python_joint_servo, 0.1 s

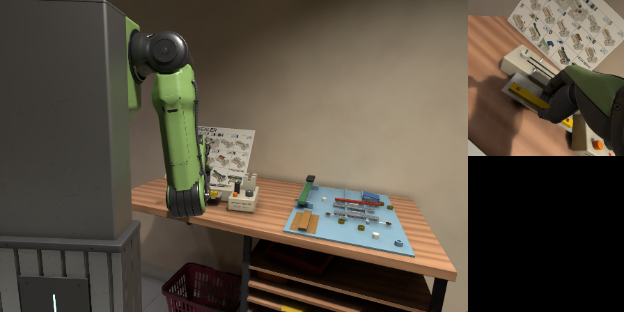R joints -12 8 126 -76 13, 412 -200 883, 3 0 -100, 99 -15 3, 12, tips 15 32 124, 23 60 125, 6 60 124, -10 43 56. Torso joints 779. Base. Camera -654 -334 1235, 98 0 -20, 1 -100 4
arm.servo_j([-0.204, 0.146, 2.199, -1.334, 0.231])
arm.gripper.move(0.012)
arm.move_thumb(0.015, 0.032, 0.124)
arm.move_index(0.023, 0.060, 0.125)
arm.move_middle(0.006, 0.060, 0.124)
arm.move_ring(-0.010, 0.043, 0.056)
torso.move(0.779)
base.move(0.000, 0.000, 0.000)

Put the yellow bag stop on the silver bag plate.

arm.servo_j([-0.204, 0.147, 2.200, -1.335, 0.232])
arm.gripper.move(0.014)
arm.move_thumb(0.015, 0.030, 0.124)
arm.move_index(0.023, 0.062, 0.125)
arm.move_middle(0.006, 0.061, 0.124)
